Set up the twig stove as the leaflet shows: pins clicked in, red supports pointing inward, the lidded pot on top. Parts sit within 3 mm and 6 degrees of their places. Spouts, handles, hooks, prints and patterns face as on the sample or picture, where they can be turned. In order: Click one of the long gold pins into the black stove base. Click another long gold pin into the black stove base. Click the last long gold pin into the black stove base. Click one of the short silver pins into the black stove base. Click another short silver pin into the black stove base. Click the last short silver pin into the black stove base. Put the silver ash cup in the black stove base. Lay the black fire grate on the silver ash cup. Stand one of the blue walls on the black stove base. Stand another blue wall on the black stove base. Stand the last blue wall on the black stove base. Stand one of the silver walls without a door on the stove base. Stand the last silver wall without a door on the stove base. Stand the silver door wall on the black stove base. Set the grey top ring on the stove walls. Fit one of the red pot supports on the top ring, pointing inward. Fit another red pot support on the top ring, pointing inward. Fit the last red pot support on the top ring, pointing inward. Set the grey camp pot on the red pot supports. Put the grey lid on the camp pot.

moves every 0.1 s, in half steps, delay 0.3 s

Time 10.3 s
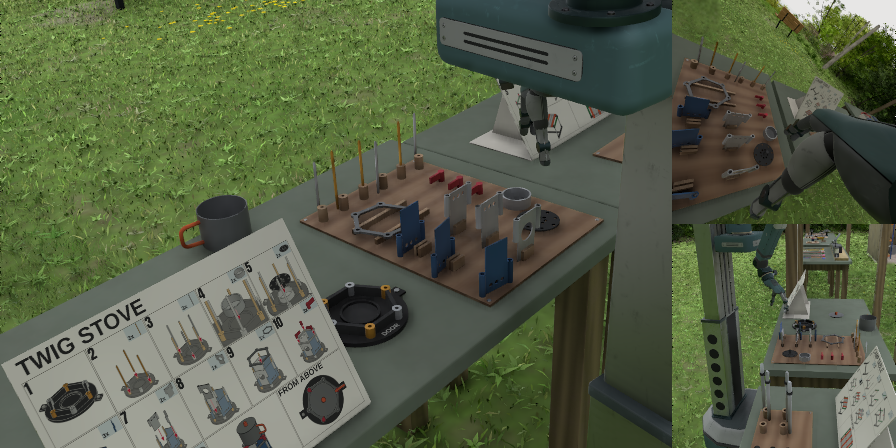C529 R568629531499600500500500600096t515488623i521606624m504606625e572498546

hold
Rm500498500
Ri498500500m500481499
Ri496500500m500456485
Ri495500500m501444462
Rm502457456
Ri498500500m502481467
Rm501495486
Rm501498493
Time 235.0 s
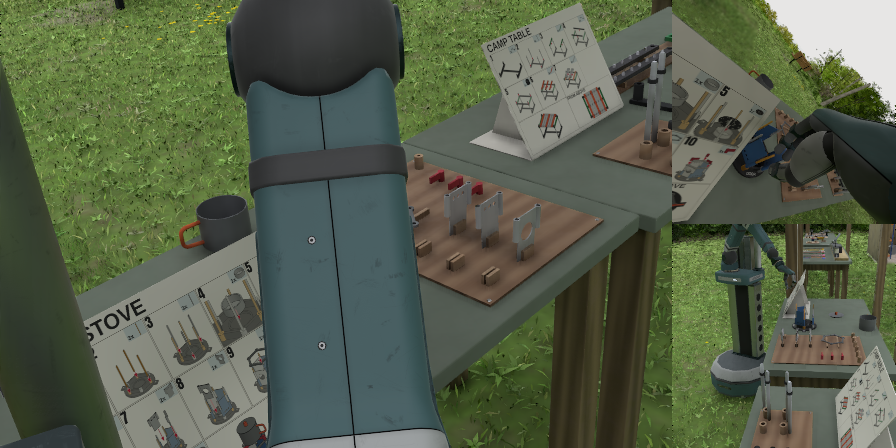C529 R492630466514597518476486596014t515532624i521561625m504561625e498531358

R500500500 B557501521
B561501524
B565501525
B567502527
B569502528
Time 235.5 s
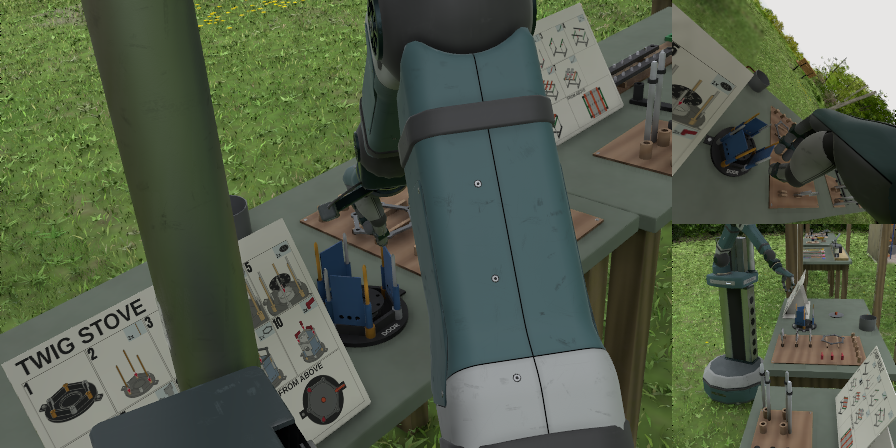C529 R505630477513597519469486594014t515532624i521561625m504561625e519531370

B571502527
B572502527
B573502528
B573502528
B572502528
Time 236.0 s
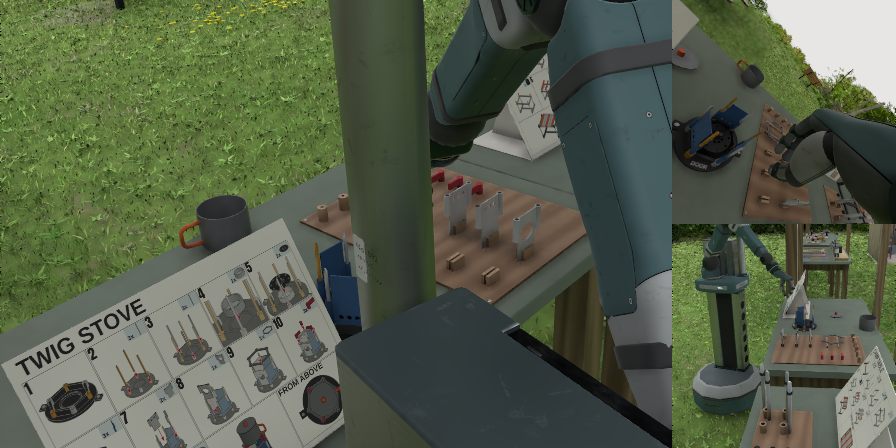C529 R520630494511597520460486590014t515532624i521561625m504561625e545531388

B571502528
B569502527
B567502526
B565502524
B562502523
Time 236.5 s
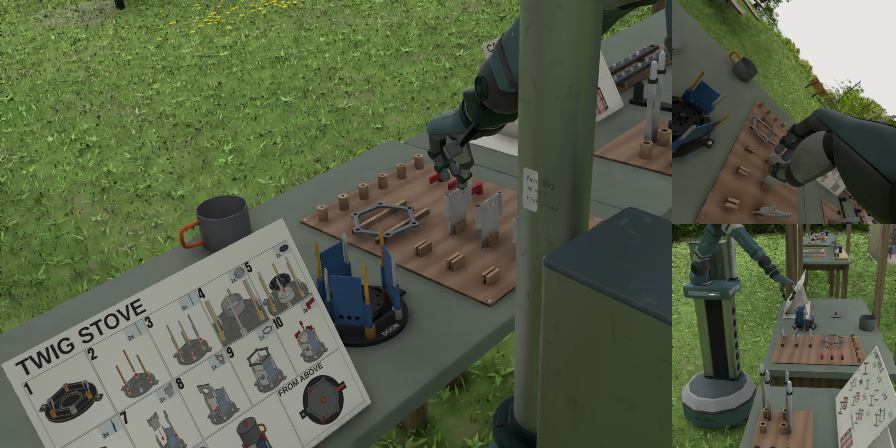C529 R535630513508597521450486585014t515532624i521561625m504561625e572531411

B557501522
B553501520
B549501519
R500500500 B545501517
B539501515
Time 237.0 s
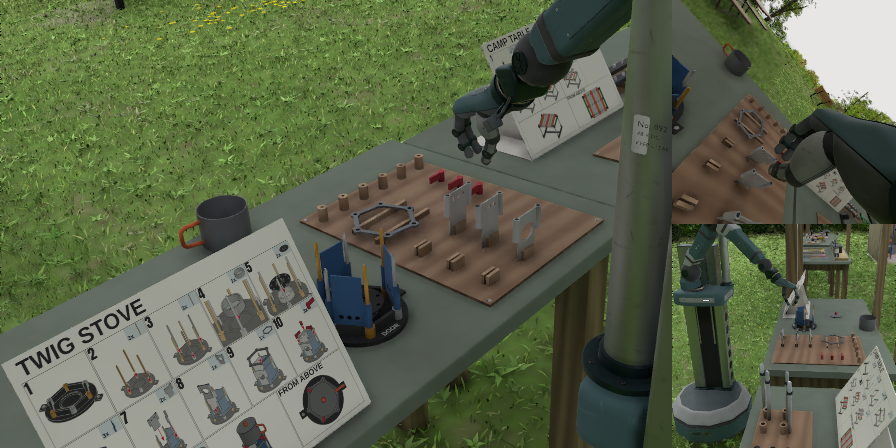C529 R547630531506597522442486580014t515532624i521561625m504561625e593531433

B533501513
B528501510
B522500507
B516500505
B509500504
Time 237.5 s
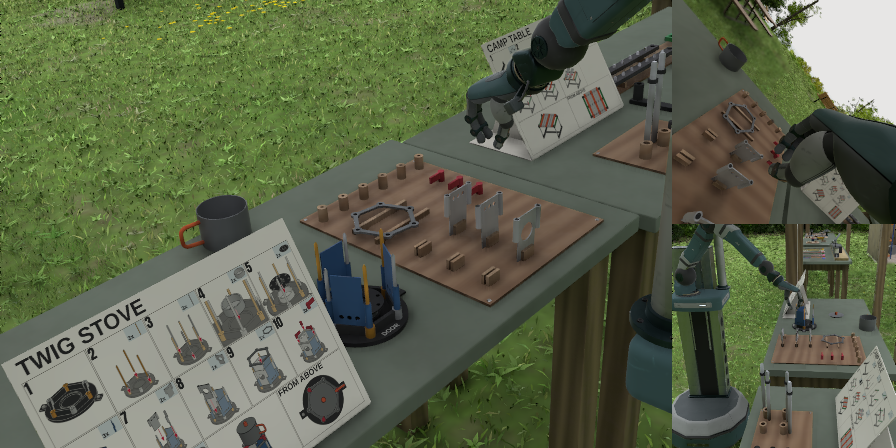C529 R553630544505597522437486576014t515532624i521561625m504561625e605531449

hold
hold
hold
hold
hold
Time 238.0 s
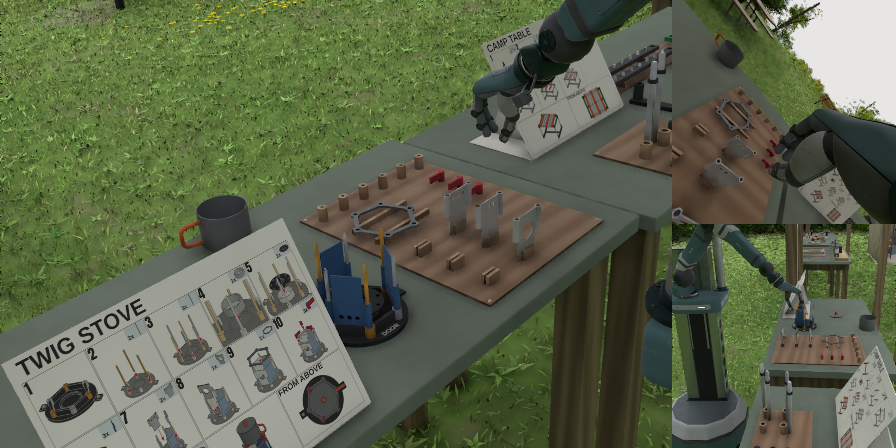C529 R556630548505597522436486575014t515532624i521561625m504561625e610531454

hold
R498506498502498498500
R496514499502496498500
R493530497505490493500
R489544496508486490500
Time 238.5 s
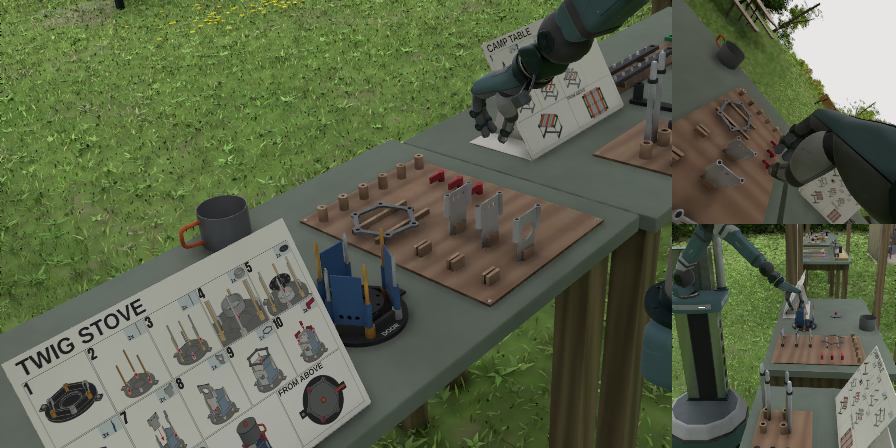C529 R555630548504597522436486575014t515532624i521561625m504561625e609531454

R487546496508486490500
R489540498506488491500
R493526497505492493500
R498514498502496498500
hold
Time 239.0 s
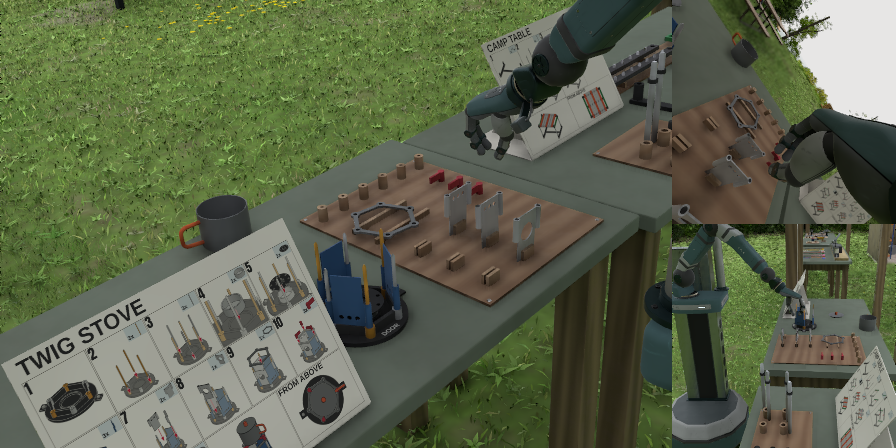C529 R553638548508596528428486568014t515532624i521561625m504561625e606535457

hold
hold
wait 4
R500506498
R500516500
R500534500
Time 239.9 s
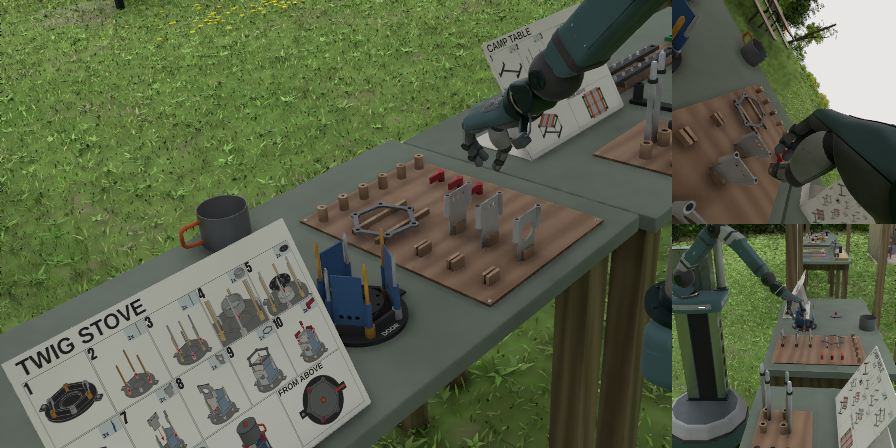C529 R552642548510595530425487565014t515532624i521561625m504561625e605537459

R500552502
R498564502
R500568500
R500558498
R500542500
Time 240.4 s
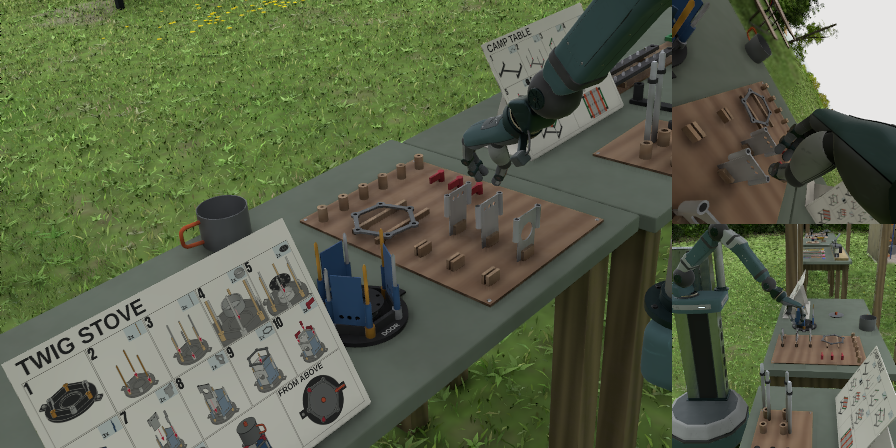C529 R552651548510595530425488565014t515532624i521561625m504561625e603540462

R500526500
R500512500
R500504500
hold
hold
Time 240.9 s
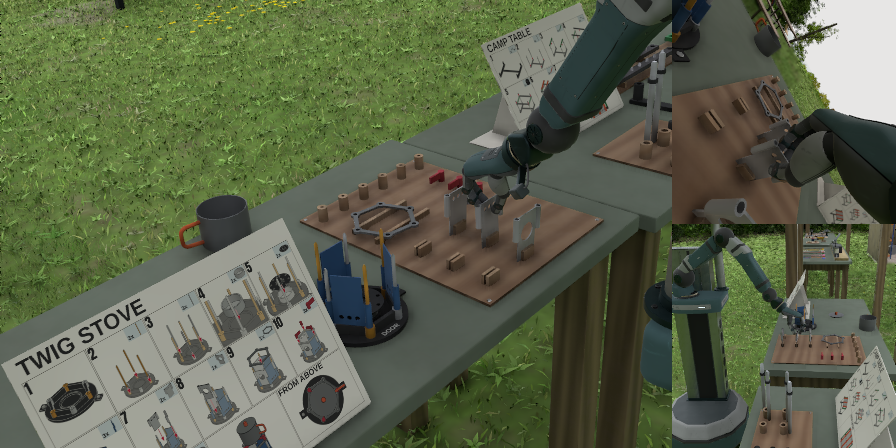C529 R552663548510595530425487565014t515532624i521561625m504561625e600548468

Rt500505500i500497500m500495500
hold
hold
Rt500504500i500497500m500495500
Rt500504500i500497500m500495500
Rt500504500i500497500m500495500
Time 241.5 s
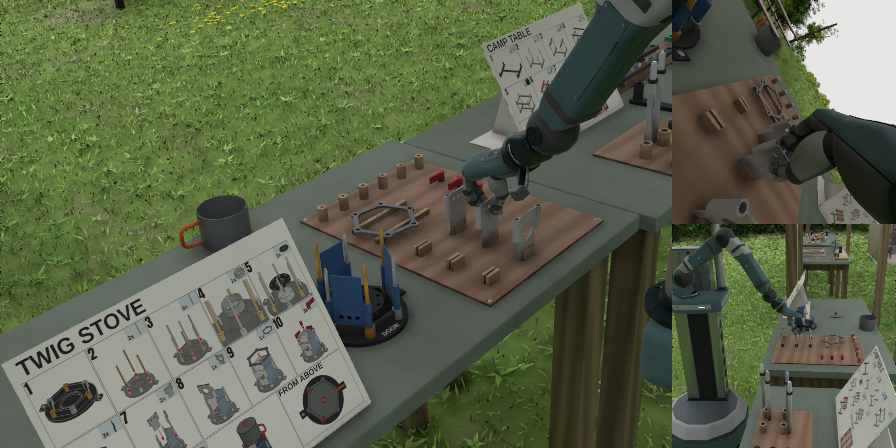C529 R552664548510595530425487565007t515536624i521559625m504557625e599548468

Rt500504500i500496500m501496500
Rt500499500m501500500
Ri500496500
Rt500503499i500498500m500498499
Rt501508498i500499499m500496499
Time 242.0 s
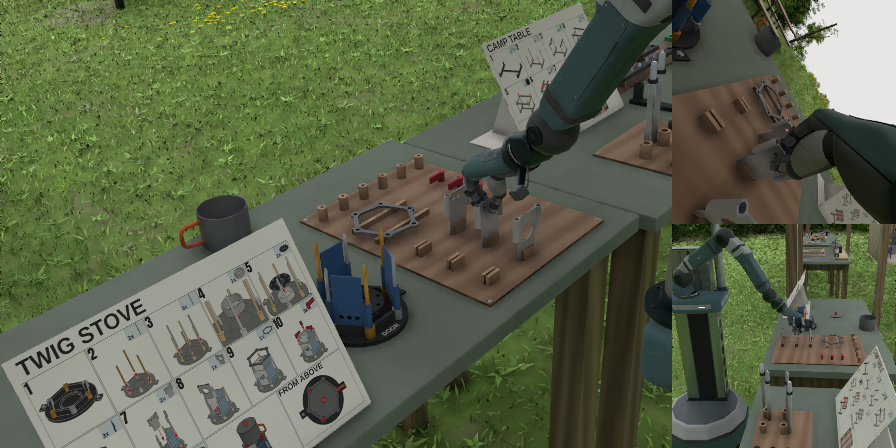C529 R552663548510595530425487565000t515539625i521555625m504553626e599548468

Rt501512496i499497498m500495498
Rt501513496i499495498
R502494500m500495497
R500486500
R500468500t501511497
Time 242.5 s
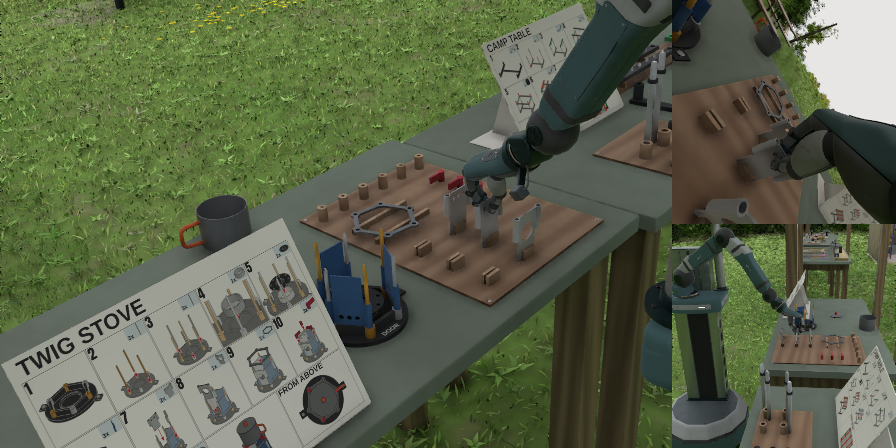C529 R552664548510595530425487565000t515540624i521554625m504553626e599548468

R497454496500498500500
R482440489500496500500
R462436481500492500500
R442438472500488500500
R427444467500486500500
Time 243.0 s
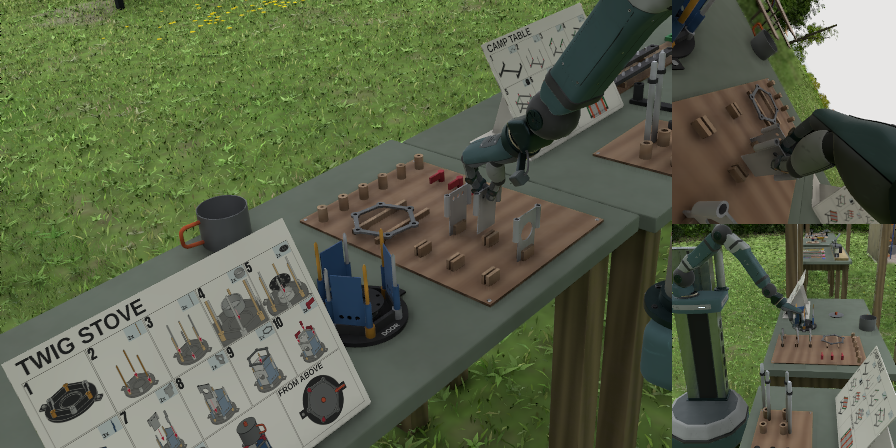C529 R551656547510595530424487564000t515541625i521554625m504552625e601544465

R420450464500486500500
R417454460500484500500
R416456461500484500500
R415458459500486500500
R417458460498486500500
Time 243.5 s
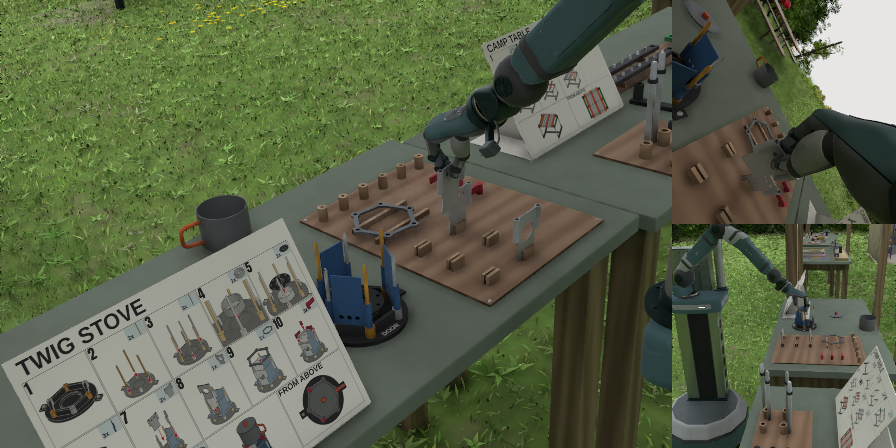C529 R534640539506595531417487555000t515541625i521554625m504552625e599538456

R419460460500486500500
R429466466500488502500
R442472472500492502500
R464482480500494500500
R482490489
